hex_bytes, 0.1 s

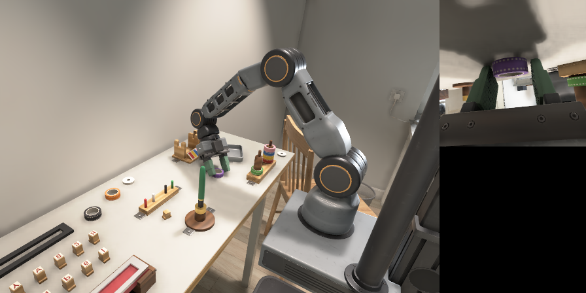R 32 472 786, 34 77 -55, 85 1 53, 47. Base. Camera 494, 3 44 90, 100 -7 0

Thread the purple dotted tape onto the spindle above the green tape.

8008008008008008008DE800800800
